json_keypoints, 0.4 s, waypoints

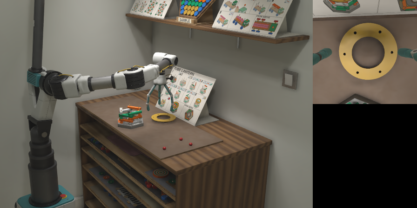R 635 -315 87, -1 0 -100, -62 -78 1, 141, tips 0 -77 200, 66 38 200, -66 38 199. Base. Camera -819 -2055 863, 60 73 -32, 77 -63 0
{"arm": {"points": [637.0, -314.6, 207.3, 685.2, -251.6, 86.6, 585.3, -377.4, 88.0], "thumb": [0.0, -77.1, 199.8], "index": [66.5, 38.2, 199.7], "middle": [-66.2, 38.3, 199.4]}, "base": [0.0, 0.0, 0.000]}

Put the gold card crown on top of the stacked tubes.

{"arm": {"points": [656.7, -325.8, 160.3, 711.6, -245.4, 40.2, 602.7, -407.0, 40.4], "thumb": [0.0, -94.9, 199.8], "index": [81.5, 47.2, 199.7], "middle": [-81.2, 46.3, 199.4]}, "base": [0.1, -0.2, 0.000]}
